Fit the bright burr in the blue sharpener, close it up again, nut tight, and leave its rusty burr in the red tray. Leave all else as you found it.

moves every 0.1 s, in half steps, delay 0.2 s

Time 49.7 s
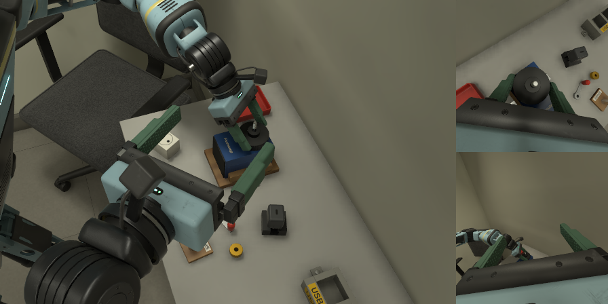C554 R505599330550507586586488450110e470659240 L526699407550583473453500412068e444647475

L500484500
L500466500
L500450500
L498442500e504470508
L500436502
L496438500
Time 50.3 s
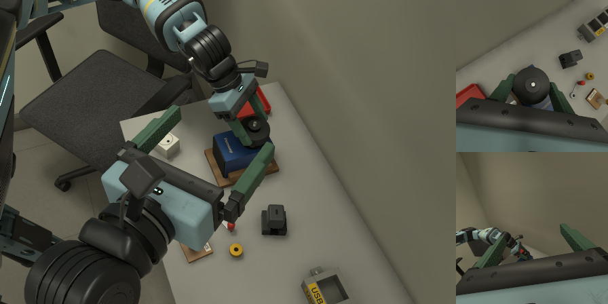C554 R505599330550507586586488450110e470659240 L526691407550582473453500412068e445643476

L484450491
L469468480500498500500
L448494467500492500500
L428518456500488500500
L420538450498486500500
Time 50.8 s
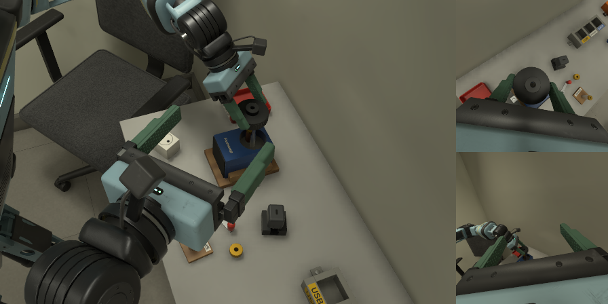C554 R505599330550507586586488451110e470659240 L521678404550582474454500411068e445639477

L424546450498486500500
L428556454500484500500e509540480
L432566459500484500500
L440576463500486500500
L451584470500486502500
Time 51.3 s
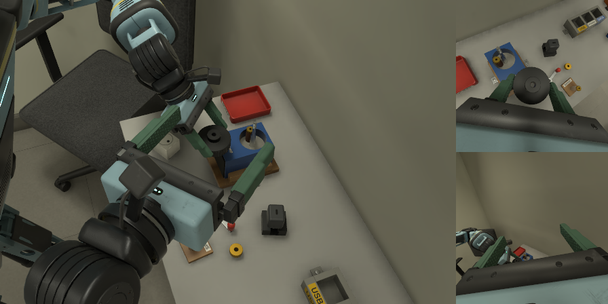C554 R505599330550507586586488451110e470659240 L500691391554582481467500406068e446650472

L467584478498488500500
L479582487500490500500e489544483
L488566495
L496548496
L498532496e518484497
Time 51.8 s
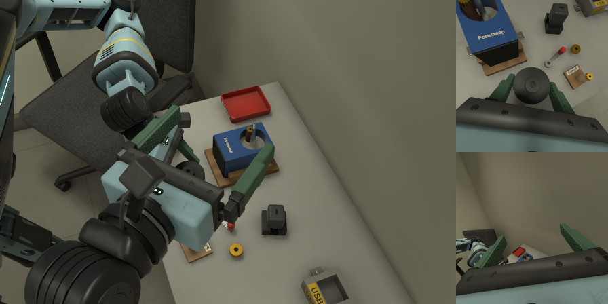C554 R505599330551507586586488450110e470659240 L490713385555582487478500403068e444664466

L500520500e540454500
L502508504e530462501
L500504502e510486500
Le502498500
hold
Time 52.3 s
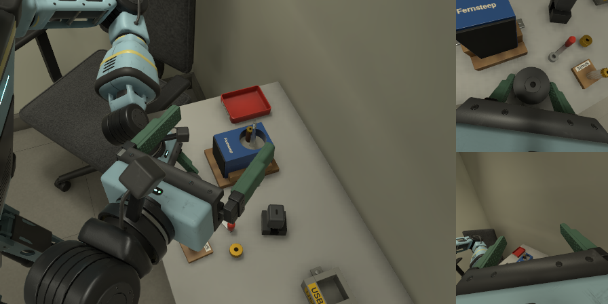C554 R505600330551507586586488450110e470659240 L490719385556582487478500403068e449658465

hold
hold
L500504502500500500519
hold
hold
L500498500
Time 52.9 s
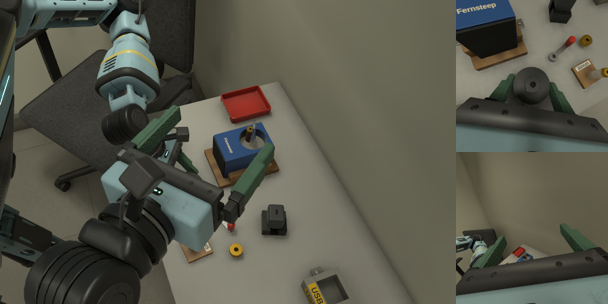C554 R505599330550507586586488450110e470659240 L490720385556582488478501403081e449659465

L498490500
L498474500
L506450502500504500500
L516424509500514500500
L529414521500526500460e492422544
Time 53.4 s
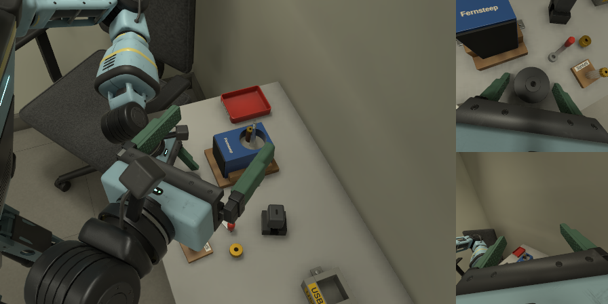C554 R505599330550507586586488450110e470659240 L490716385555582487477500403087e449656467

L544416532500538500460
L554426541500546500460
L560438547500546498461
L564446549498544498500e470436531
L562456547498542500500e483446517
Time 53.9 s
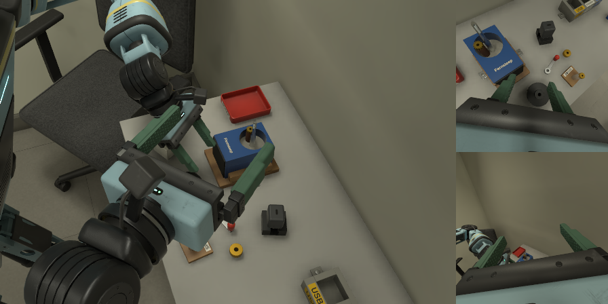C554 R505599330550507586586488451110e469659240 L501694393549582470448500414050e443635479

L560462545500540498500
L560474545500538498500
L558490545498536500500
L546514536498528500500
L531536524500520498500
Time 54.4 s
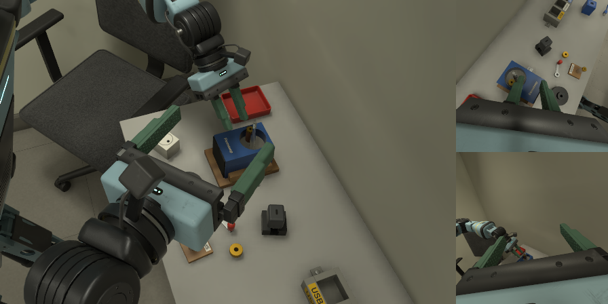C554 R505599330551507586586488450110e470659240 L518684406536581453421500439033e442627480

L515538511
L504528504500504500500
L500516502
L500506500
hold
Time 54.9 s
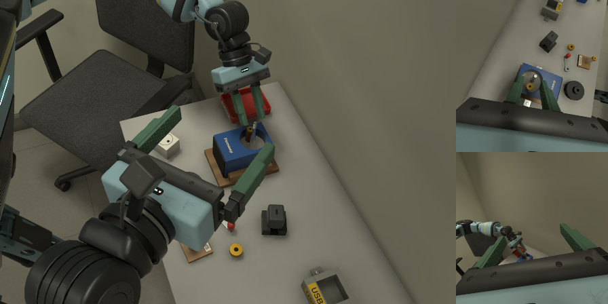C554 R505599330551507586586488450110e470659240 L524691411530580448414500450033e444631479

hold
hold
L500512500
L498524498
L498532498
L500532498
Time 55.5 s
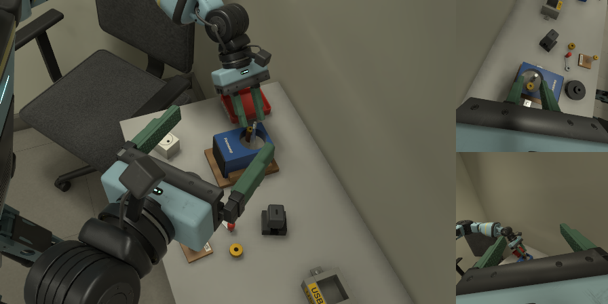C554 R505599330551507586586488450110e470659240 L524693411530580448414500450033e444632478

L500526498
L500518500
hold
L500502500
L500500500500500500467
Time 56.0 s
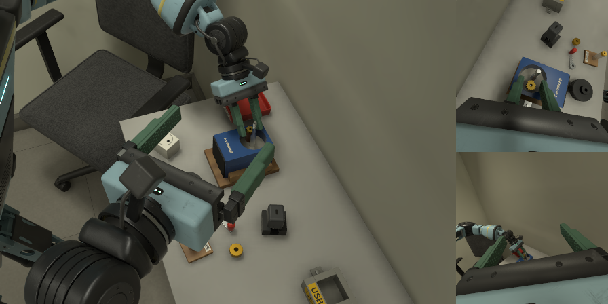C554 R505599330551507586586488450110e470659240 L523700410530580448414500450033e445635477

hold
hold
hold
hold
hold
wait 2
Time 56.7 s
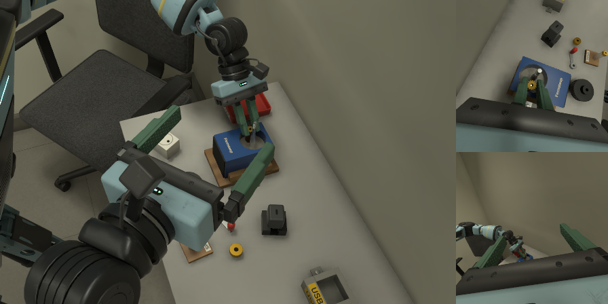C554 R505599330550507586586488450110e470659240 L524700410530580448414500450017e445635477

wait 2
L500486500
L500470500
L500456500e498476506
L498452502
L500460506
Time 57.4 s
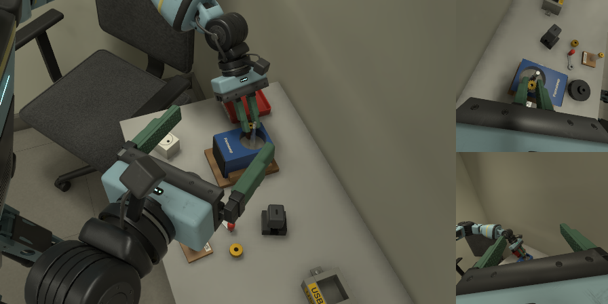C554 R505599330551507586586488450110e470659240 L524694410530580448414500450016e445632478

L499476514500498500500
L500496534500486500500
L501510556500474500500
L503520570500460500500
L502526574500448500500
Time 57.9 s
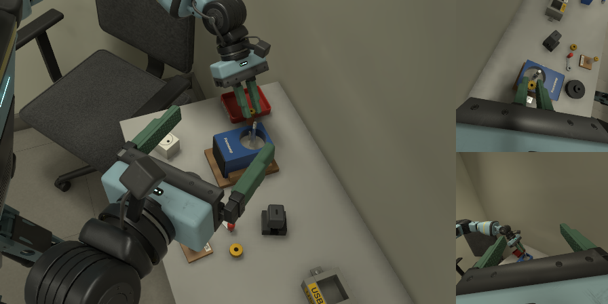C554 R505599330550507586586488451110e470659240 L523689418535580452419500441016e440629481

L502530576500444500500
L502532576500444500500
L502534574500446500500
L503534570498448500500e482504507
L501532560500458500500e488504503
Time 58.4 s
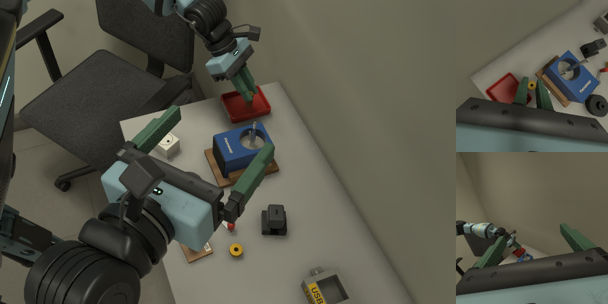C554 R505599330550507586586488451110e470659240 L524698438554580475458500409016e430630486

L500530548500472500500e492506502
L499526530500484500500
L499520516
L502508506
hold
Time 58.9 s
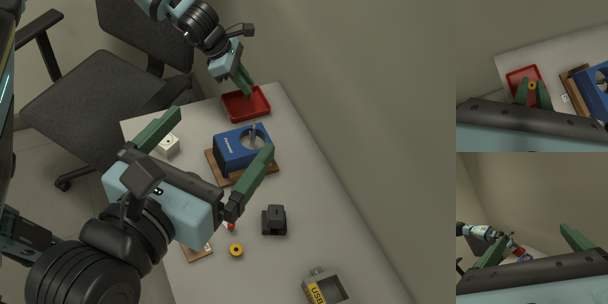C554 R505599330551508586586488450110e469659240 L524705450558580488480500402016e428632486

hold
hold
L500512498
L500524498
L500530500
L500530500
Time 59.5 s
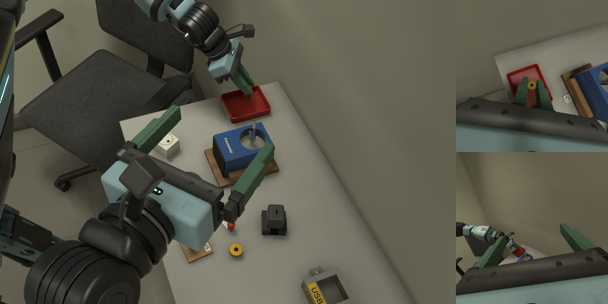C554 R505599330551507586586488450110e469659240 L524708450558580488480500402016e429633486

L500524500
L498516500
L498508500
hold
hold
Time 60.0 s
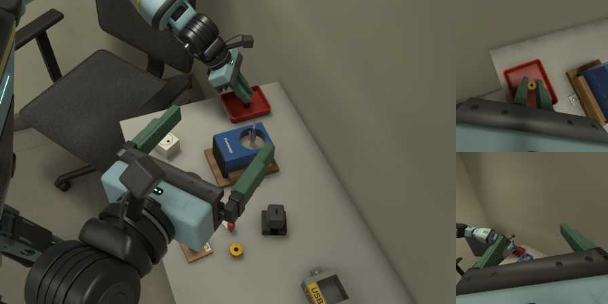C554 R505599330550507586586488450110e469659240 L524713450559580488480500402016e430635485

L498506500500500502517
hold
hold
hold
L500496500
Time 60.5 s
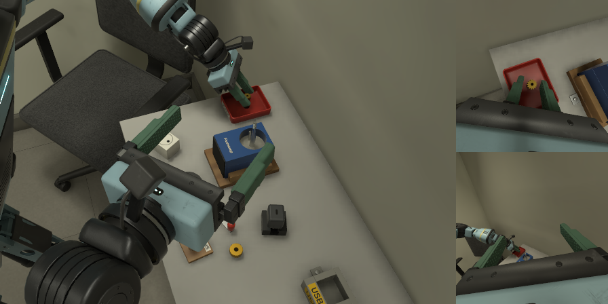C554 R505599330550507586586488450110e469659240 L523714450558580488480500402033e430636485

L500484500
L500466498
L495444482500502500500
L488432461500506500500
L479438435500514500500e498478504
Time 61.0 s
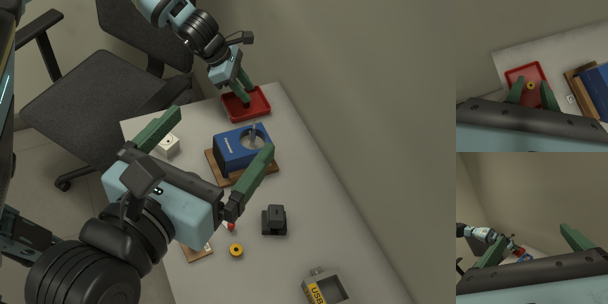C554 R505599330550507586586488450110e469659240 L523707448558580488480500402033e428633486

L474456413500520500500e510484498
L471476400500524500500
L469488394500526500500
L467496394500528500500
L467496394500528500500e539506482
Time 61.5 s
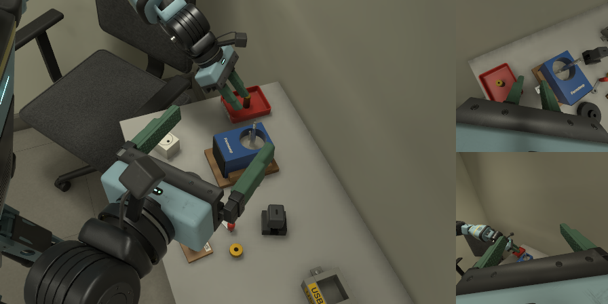C554 R505599330550507586586488450110e470659240 L516696424555580477462500408033e431631485

L467496394500528500500e545504478
L467498394500528500500e547508474
L467498394500528500500e550510470
L467496394498528500500e554510463
L467498396498528502500e556512459
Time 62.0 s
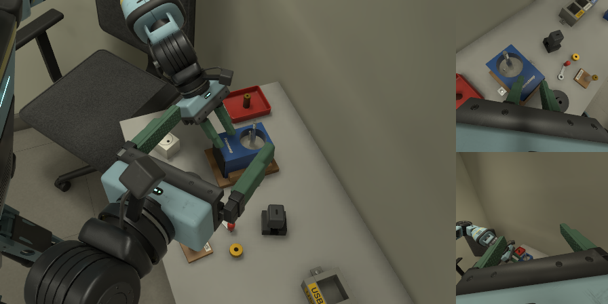C554 R505599330551507586586488450110e470659240 L508695395547580464439501421033e444633479

L467498396500528500500e558512453
L467498396500528500500e559510445
L467500396500526500500e559512439
L467508398500522500500e555518435
L469518404500520500500e549526432
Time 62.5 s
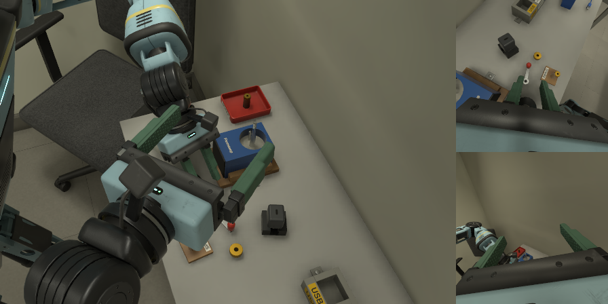C554 R505599330551507586586488450110e470659240 L499695366536580453420500440033e460636465

L476528425500514500500e535530442
L483538447e522534455
L491532472498502500500e509526474
L497524490
L500512498
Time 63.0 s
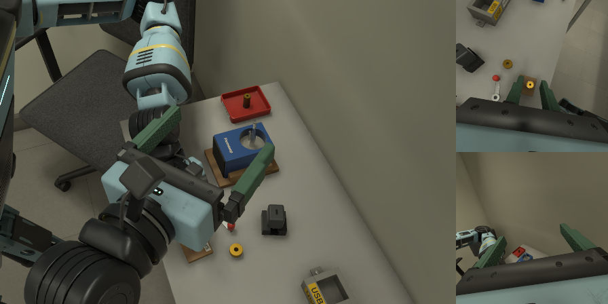C554 R505600330551507586586488450110e470659240 L493703348531580449414500448033e469644450

hold
hold
L500500502
hold
hold
hold
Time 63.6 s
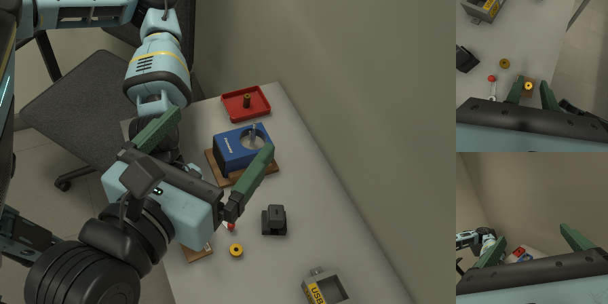C554 R505599330550507586586488450110e470659240 L493704348531580449414500449033e468645450

L502510500
L504522502
L504530502
L504530502
L502524502
L500516500
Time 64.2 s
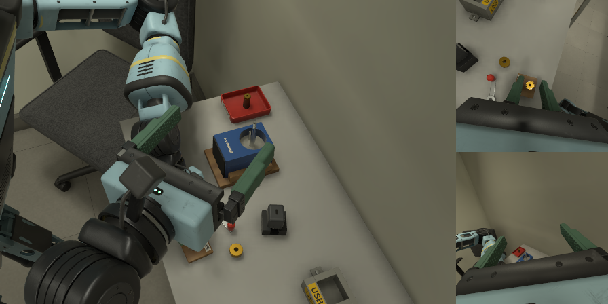C554 R505599330550507586586488450110e470659240 L494709348530580449414500449033e467648450

hold
hold
L500500500500500500467
hold
hold
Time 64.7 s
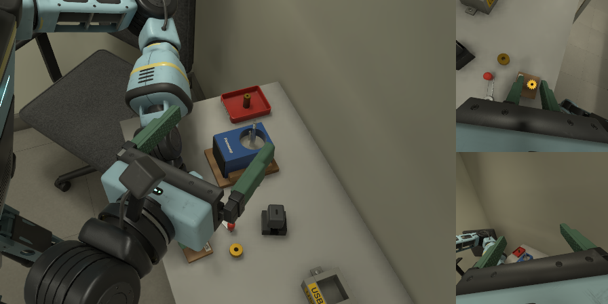C554 R505599330550507586586488450110e470659240 L494712349531580449414500449032e467650450

hold
hold
hold
L500486500
L502468504e506474506
L511446521e503454522
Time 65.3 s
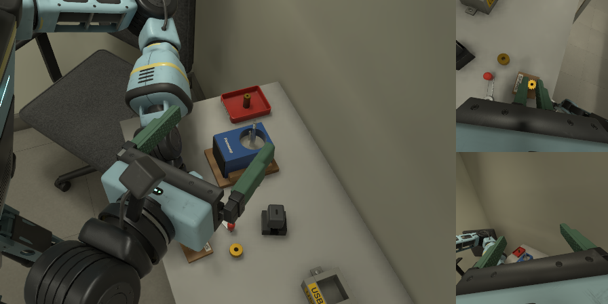C554 R505599330550507586586488450110e470659240 L494711349531580449414500449016e467649450

L518434541e492442538
L527430557e482436549
L533432568e473436555
L534438574
L536438576502502500500
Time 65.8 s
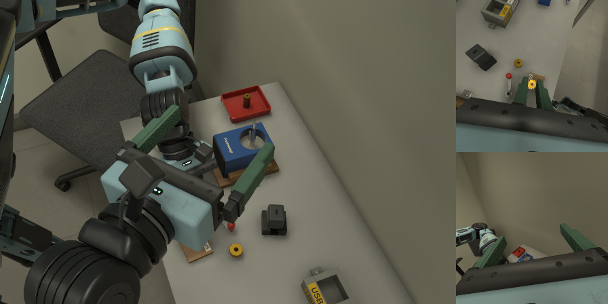C554 R505599330550507586586488451110e470659240 L500694360531580449414500448016e464634461

L538438578
L538440578
L538440576
L538440576
L538442578
